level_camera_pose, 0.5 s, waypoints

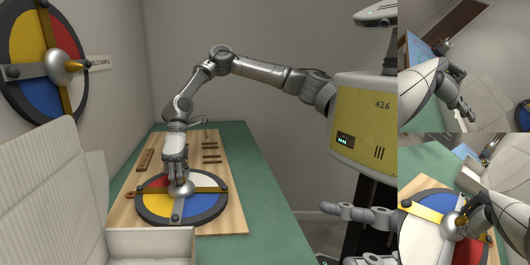R -77 377 619, 0 100 1, -20 0 -98, 25, tips 15 29 135, 26 71 135, 7 68 136, -11 45 62. L 157 203 204, -94 -2 33, 33 9 94, 104, tips 9 10 133, 25 -112 135, 6 -113 135, -11 -113 131. Base. Camera 452, -1 34 94, 100 4 0
R481594405500600501480500402025t500500500i500500500m500500500r500500500 L539551301406498533533509594104t500500500i500500500m500500500r500500500 B500500500

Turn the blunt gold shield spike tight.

R481594405500600501480501402041t499493500i499509500m500511500r500498508
